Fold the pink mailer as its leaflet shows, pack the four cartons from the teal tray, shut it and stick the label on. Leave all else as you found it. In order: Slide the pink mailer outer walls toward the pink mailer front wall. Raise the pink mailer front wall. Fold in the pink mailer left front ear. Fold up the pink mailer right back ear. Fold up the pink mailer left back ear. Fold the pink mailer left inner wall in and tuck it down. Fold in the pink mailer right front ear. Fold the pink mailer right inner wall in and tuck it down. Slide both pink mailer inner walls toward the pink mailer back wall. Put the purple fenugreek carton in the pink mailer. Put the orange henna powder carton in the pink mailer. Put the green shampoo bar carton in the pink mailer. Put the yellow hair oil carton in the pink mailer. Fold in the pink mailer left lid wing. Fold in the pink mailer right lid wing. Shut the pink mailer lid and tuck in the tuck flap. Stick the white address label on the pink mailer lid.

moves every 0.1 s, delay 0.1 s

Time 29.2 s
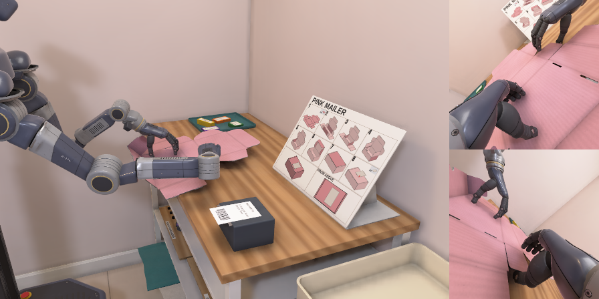C522 R486632542511576563483439577052t515513624i521580625m504581626r488581621l472583609e413613485 L441635575519598503403519484074t515497625i521409625m504408626r488408622l473408608e344636580

Lt501480499i500511500m501506499
R499499501 Lt501484500i500505501m500504500
Lt500493500i500499501m500500501
Lt500501500i500495500
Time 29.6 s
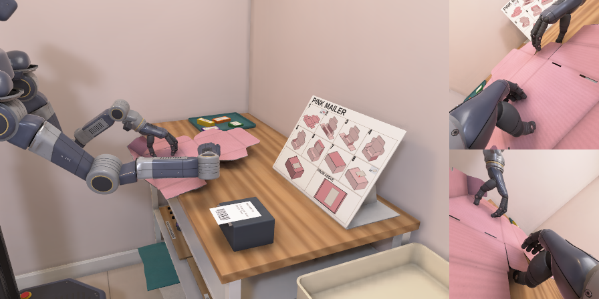C522 R486631543511576563483439577052t515513624i521580625m504581626r488581621l472583609e413613485 L440635575518598503403519484056t515486625i521417626m504413625r488408622l473408608e343636580

Lt500504500i500495500m500497500
Lt500506500i500496500
R499499501 Lt500507500i500496500m500497500
L500506500500500503500t500507500
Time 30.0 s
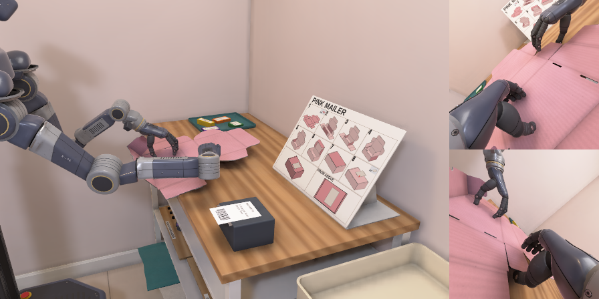C522 R486632543511576563483439577052t515513624i521580625m504581626r488581621l472583609e413613485 L441635575519598503403519484062t515488625i521412626m504410625r488408622l473408608e344636580

R498499502 L500509500499500507500t500507500
R498498502 L500512501498500509500t500507500
R498498503 L500514500498500510500
R499498503 L500515500499500510500i500499499
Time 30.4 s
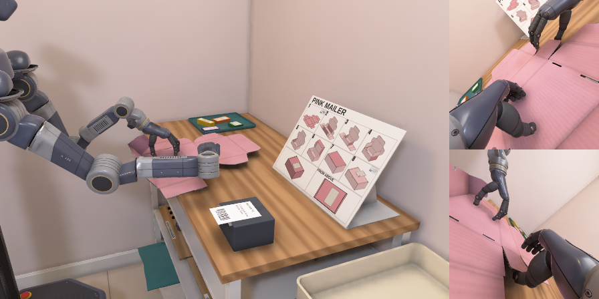C522 R485631543511576564483439577053t515513624i521580625m504581626r488581621l472583609e413613486 L442636575508600501402508484064t515489625i521410626m504410625r488408622l473408608e350633582

R499498502 L499515500499500510500
R499497504496497499500 L498515500499500507500t500507500i500499500
R498495507491494497500
R495489510488494494500
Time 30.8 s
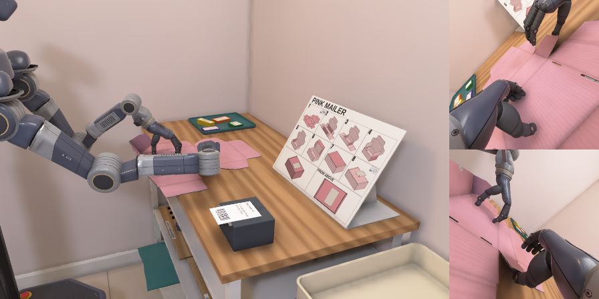C522 R485630545510580559478444580053t515512624i521580625m504581626r488581621l472583609e415611486 L442636575500600500401500484065t515490625i521409626m504411625r488408622l473408608e354630583

R493485514488494493500
R492485517488494493500t500502500
R491489518489495493500
R493494512494497495500
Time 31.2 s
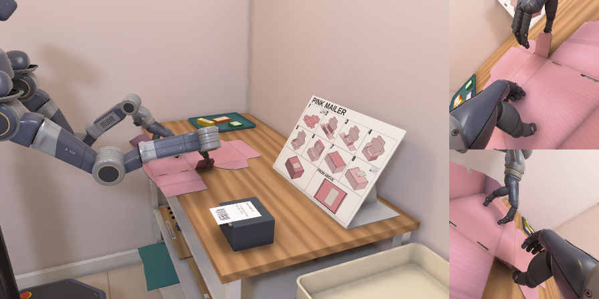C522 R482625551515588545466462586053t515512624i521580625m504581626r488581621l472583609e416608490 L442636575500600500401500484065t515490625i521409626m504411625r488408622l473408608e354630583

hold
hold
R500500500
Rt500502500
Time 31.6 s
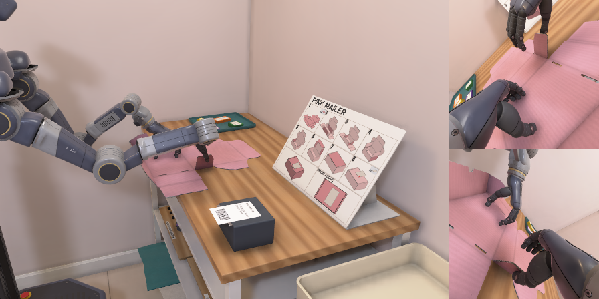C522 R481624552516588544464464586053t515513624i521580625m504581626r488581621l472583609e415608490 L442636575500600500401500484065t515490625i521409626m504411625r488408622l473408608e354630583

Rt500503500
R500500501499500500500
hold
R500500501
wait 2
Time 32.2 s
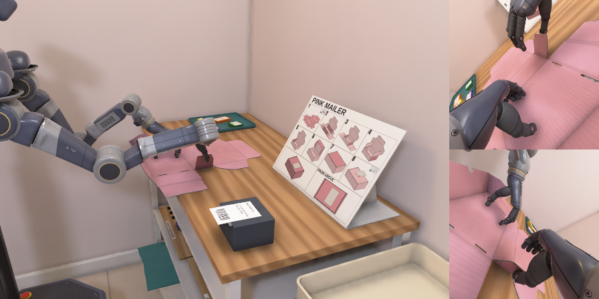C522 R481624552516589543464465586052t515514624i521580625m504581626r488581621l472583609e416607491 L442636575500600500401500484065t515490625i521409626m504411625r488408622l473408608e354630583

R501500498499500500500t500501500i500495500m500494500r500495500l500496500
R502501496498500499500t499500500
R503501495497500499500t500499500i500495500m500494500r500495500l500496500
R503501496497500499500i500495500m500494500r500495500l500496500
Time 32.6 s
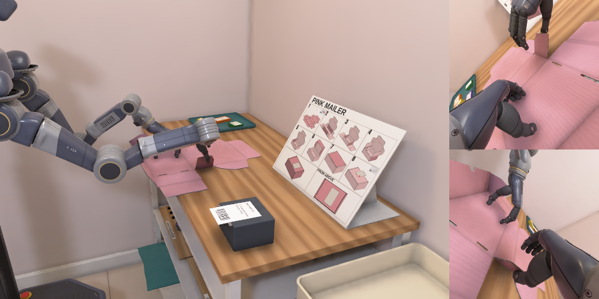C522 R482625550517590541464467587047t515513624i521576625m504575626r488576621l472579609e416607490 L442636575500600500401500484065t515490625i521409626m504411625r488408622l473408608e354630583

R503501496498500499500i500495500m500494500r500495500l500496500
R502501496498500499500t500501500i500495500m500494500r500495500l500496500
R501500497t500501500i500495500m500494500r500495500l500496500
Ri500495500m500494500r500495500l500496500
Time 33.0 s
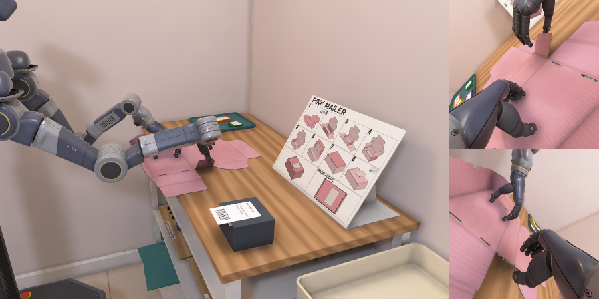C522 R484625548518591538464470588041t515513624i521570625m504568626r488570621l472574609e417606489 L442636575500600500401500484065t515490625i521409626m504411625r488408622l473408608e354630583

Ri500495500m500494500r500495500l500495500
Ri500495500m500494500r500495500l500495500
Ri500495500m500494500r500495500l500495500
Ri500495500m500494500r500495500l500495500
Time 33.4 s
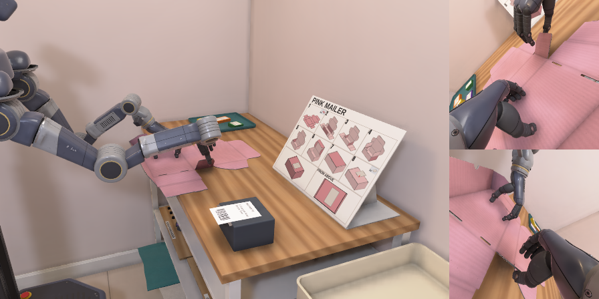C522 R484625548518591538464470588034t515513624i521563626m504560626r488564621l472568609e417606489 L442636575500600500401500484065t515490625i521409626m504411625r488408622l473408608e354630583

Ri500495500m500494500r500495500l500494500
Ri500495500m500494500r500495500l500494500
Ri500494500m500494499r500495500l500494500
Ri500494500r500495500l500494500
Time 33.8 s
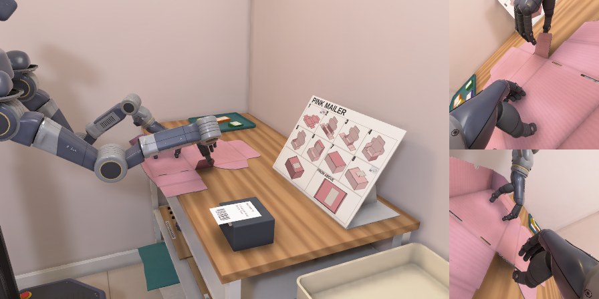C522 R484625548518591538464470588027t515513624i521557626m504553626r488558622l472561609e417606489 L442636575500600500401500484065t515490625i521409626m504411625r488408622l473408608e354630583

Ri500494500r500495500l500494500
Rt500508500i500498499r500492500l501491500
Rt500515499i500497498m500498499r500493500
Rt501522496i499494496m500496498
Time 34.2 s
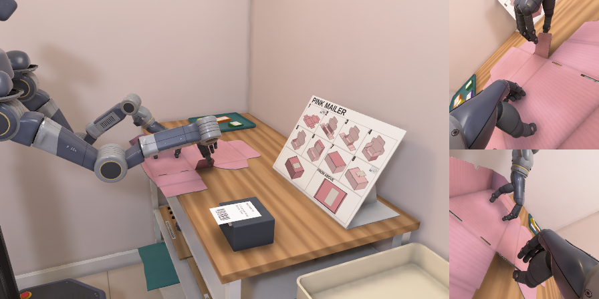C522 R484625548518591538464470588017t515519625i521552625m504551625r488550622l472552610e417606489 L442636575500600500401500484065t515490625i521409626m504411625r488408622l473408608e354630583

Rt502523494i499492496m501495497
Rt502516495m501497498
Rt501513497i500493499m501494499r500499500l500499500
Ri500492498m500493499
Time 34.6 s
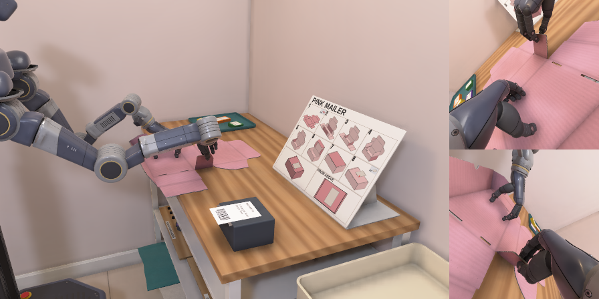C522 R484625548518591538464470588000t516533622i520547623m505547623r488548622l473550610e417606489 L442636575500600500401500484065t515490625i521409626m504411625r488408622l473408608e354630583

Rt501512497i499491498
Rt501516495i499490496
Rt502517495i499490496
Rt502518495
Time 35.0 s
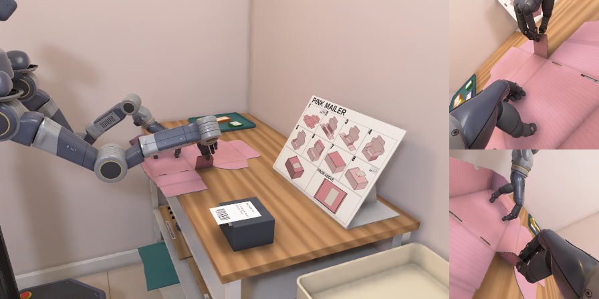C522 R484625548518591538464470588000t516531623i523544624m504545624r488547622l473549610e417606489 L442636575500600500401500484065t515490625i521409626m504411625r488408622l473408608e354630583

R499501501499500500500t501519494
hold
hold
R494496499505497499500
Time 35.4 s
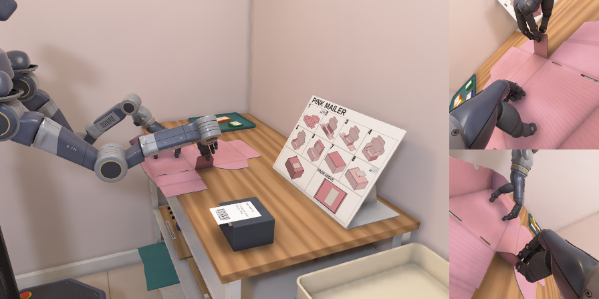C522 R484625548518591538464471588000t516531624i524544623m504544624r488547622l473549610e417606489 L442636575500600500401500484065t515490625i521409626m504411625r488408622l473408608e354630583

R489492497509494498500
R489493497507496494500
R490495499503499490500t503520493i495491495m501497498
R489496500501501489500
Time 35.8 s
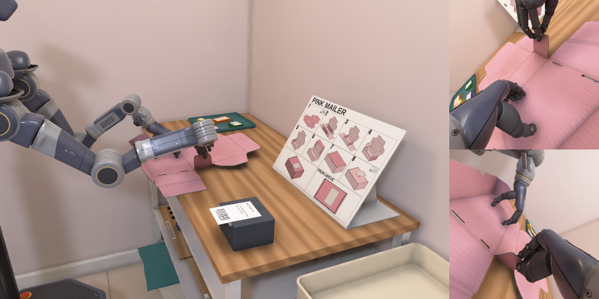C522 R480623548522586547457465584000t516531624i524544623m504544624r488547622l473549610e415610489 L442636575500600500401500484065t515491625i521410626m504412625r488408622l473408608e354630583

R490496500500501488500
R490497499500501488500
R489498499501501487500
R489499499501502487500
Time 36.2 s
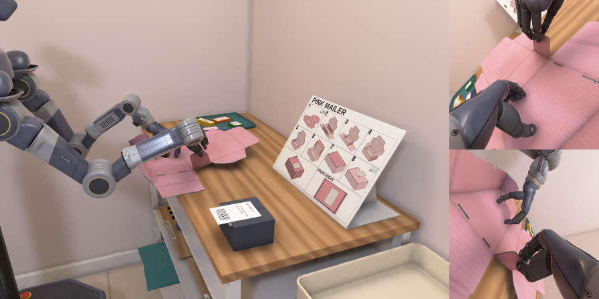C522 R476621547540579547453474584000t516533623i522546624m505546625r488547622l473549610e405620487 L442636574501600499401500485066t514492625i522411626m505412625r488408622l473408608e354631583

R489499499501502487500
R488500500502502487500e479516500
R488502500502502488500t503518494i497488494
R488503499502502488500
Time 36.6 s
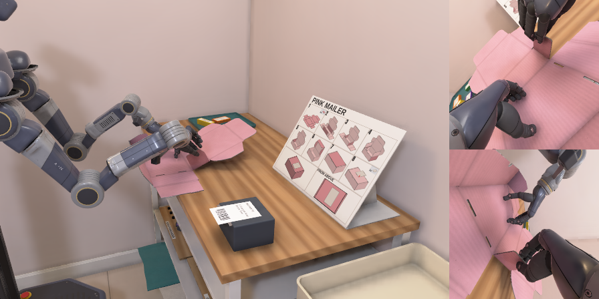C522 R473621547557568547451481585000t516533623i522545624m505546625r488547622l473549610e396627487 L442636574500600499401500485066t514492625i522411626m505412625r488408622l473408608e354630583

R488504498501501488500
R486505498499500492500
R484507497496499497500
R483509497493500501500
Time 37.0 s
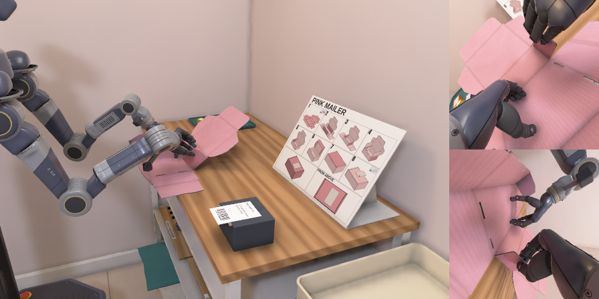C522 R467621545565560546450489586000t514533623i520545624m505545624r488547622l473549610e389632484 L442636574500600499401500485066t514492625i522411626m504412625r488408622l473408608e354630583

R483511498491501503500t506518494i499489495
R484513501491504503500
R485514503492509503500
R487515508494512503500
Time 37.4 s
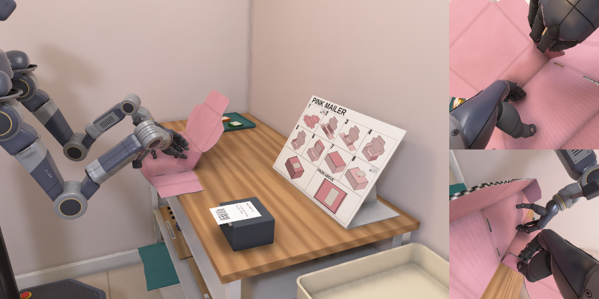C522 R461624545567566534456498590000t514533623i521545624m505545624r488547622l473549610e384634484 L442636574500600499401500485066t514492625i522411626m505412625r488408622l473408608e354630583

R489515511495514503500
R492514511496513507500
R496513511496510512500
R500510508496507516500
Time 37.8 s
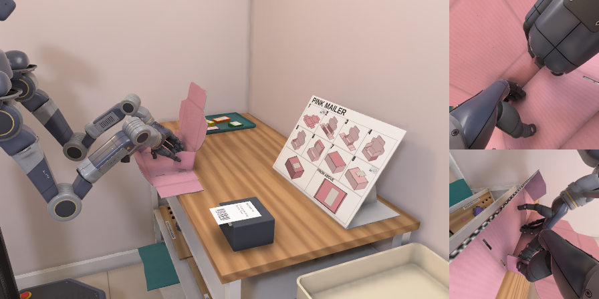C522 R457628548566573518473500596000t516533623i521546624m505545624r488547622l473549610e381635485 L442636574500600499401500485066t514492625i522411626m505411625r488408622l473408608e354630583

R502506506496505518500
R503505505495503519500t505518494i498488494
R503505504496502517500
R502504503497502511500
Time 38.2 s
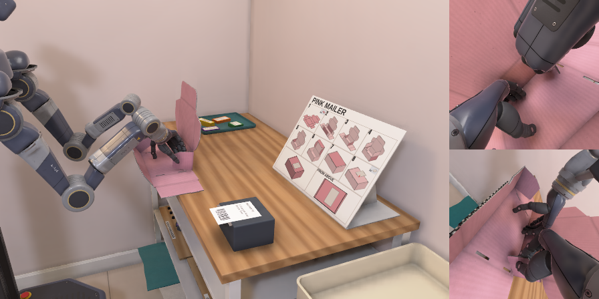C522 R457629550546588511479500598000t518533623i522546624m505544624r488547622l473549610e390630491 L442636574500600499401500485066t514492625i522411626m505412625r488408622l473408608e354630583

Ri497486493m499498499
hold
hold
Rt503528488i497481490m501496498 Lt501488499i499513499m500508500r500515500l499513501
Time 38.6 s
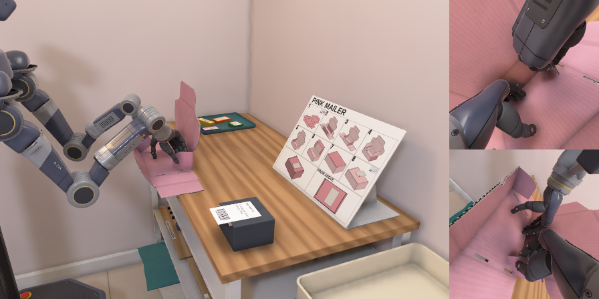C522 R457629550544590509480500598000t518533623i521546624m504544624r488547622l473549610e391629492 L442636574500600499401500485066t514492625i522411626m505412625r488408622l473408608e354630583

Rt504537481i497476486m501493496 Lt502472496i499521498m500513499
Rt504537480i497475485 Lt504456489i499529496m500517498
Rt504537480 Lt505454487i499526496m500515498
R500505500i497474484 L496507502500501502500t504464485i499525494m500513497r500508500l500507500
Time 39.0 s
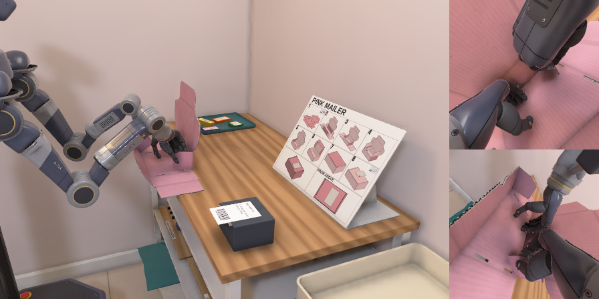C522 R457629550543590509480500598000t518535623i521547624m506544624r488547622l473549610e391629492 L443636575501600499401501484014t517456617i521427624m505427623r488423622l472421609e354631583

R498509499 L491496503501503503500t502484493i499525494m500513498r500511500l500511500
R496512498 L492481504500502501500t500493498i500518495m500512498r500512500l501513500
R495514498500500501500 L496468503497499498500t501492497i500516495m500509499r500508500
R497512498 L496461506495496497500t501489495i500518494m500507499
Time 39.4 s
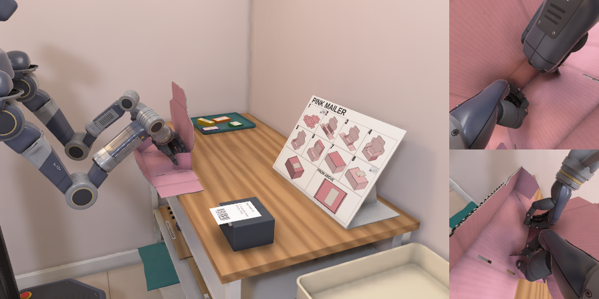C522 R456631550544589510480499598000t518535623i521547624m506544623r488547622l473549610e389630491 L440629576501600498401500486000t518447614i521441623m505442621r488435622l473433609e356629584

R497512498 L494457513495496497500t497519509i500495502m499493504l500501500e517486512
Rt503536481i497477487m499491495 L492459523495496497500t498506505i499503500m500496503
L489467534495496496500t497521509i499496502m500494504
L487478542495496496500
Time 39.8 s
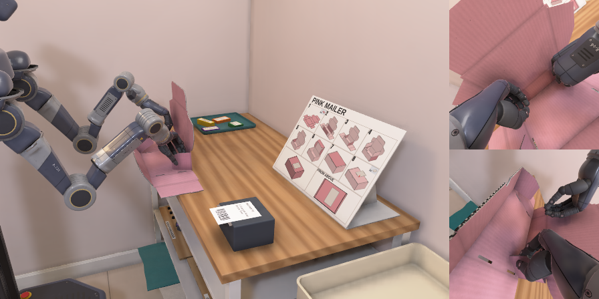C522 R456631550545589510480499598000t518535623i521547625m505544624r488547622l473549610e389630490 L437612586507599490402505479002t516457621i521441624m504438624r488437622l473435609e361624589

L487488547495496497500t499512503
L489496549495496497500
L493500550495496496500
L503503546496496496500
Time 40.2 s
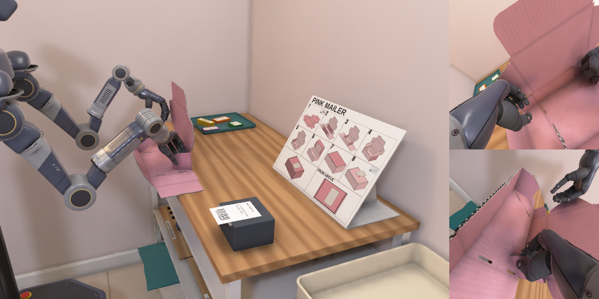C522 R456631550545589510480499598000t518535623i521547625m505544624r488547622l473549610e389630490 L432609607513598483404508473016t515469624i521438626m504437625r488437622l473435609e358624596

L517505539496496496500
L526514524495495496500
L528527505495495496500
L522536491496496496500
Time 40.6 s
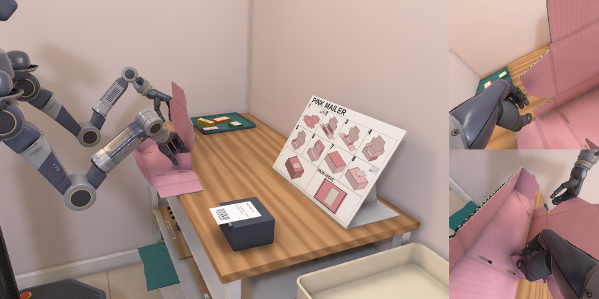C522 R456631550545589510480499598000t518535623i521547625m505544624r488547622l473549610e389630490 L442616618520595476407511466017t515469624i521438626m504437625r488437622l473435609e358623597

L512535486496496496500
L499525487499497498500
L486511489503499502500
L479501488507500506500
